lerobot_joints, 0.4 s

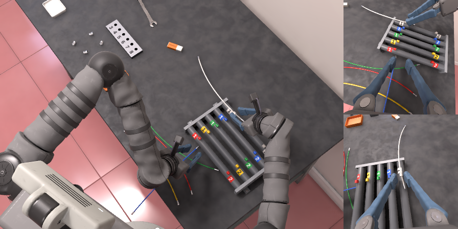R joints 50 28 -46 74 -123 80 -69, 663 -93 64, 21 63 -75, 95 -31 0, 20. L joints 105 -3 -129 124 -164 91 110, 444 -44 88, 67 -8 -74, -12 -99 0, 29. Camera 39 -349 1539, 30 28 -91, 58 -81 -6
{"right_j1.pos": 50.3, "right_j2.pos": 28.1, "right_j3.pos": -46.3, "right_j4.pos": 74.3, "right_j5.pos": -123.2, "right_j6.pos": 80.5, "right_j7.pos": -68.9, "right_grip.pos": 16, "left_j1.pos": 105.4, "left_j2.pos": -3.3, "left_j3.pos": -128.6, "left_j4.pos": 124.2, "left_j5.pos": -164.2, "left_j6.pos": 90.8, "left_j7.pos": 110.0, "left_grip.pos": 23}

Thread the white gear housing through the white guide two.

{"right_j1.pos": 49.9, "right_j2.pos": 27.3, "right_j3.pos": -46.6, "right_j4.pos": 72.6, "right_j5.pos": -123.0, "right_j6.pos": 79.3, "right_j7.pos": -69.8, "right_grip.pos": 16, "left_j1.pos": 105.4, "left_j2.pos": -3.3, "left_j3.pos": -128.6, "left_j4.pos": 124.2, "left_j5.pos": -164.2, "left_j6.pos": 90.8, "left_j7.pos": 110.0, "left_grip.pos": 23}
